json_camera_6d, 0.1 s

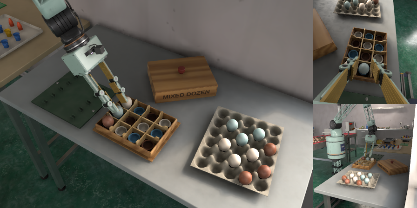R -144 -8 1104, 48 77 41, -50 63 -60, 45. Base. Camera 876, 1 -69 -72
{"arm": {"position": [-0.144, -0.008, 1.104], "rotation": [0.721, -0.088, -0.687, -0.496, 0.626, -0.601], "gripper": 0.045}, "base": [0.000, 0.000, 0.000]}

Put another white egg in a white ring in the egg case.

{"arm": {"position": [-0.105, -0.014, 1.077], "rotation": [0.721, -0.088, -0.687, -0.497, 0.626, -0.601], "gripper": 0.050}, "base": [0.000, 0.000, 0.000]}
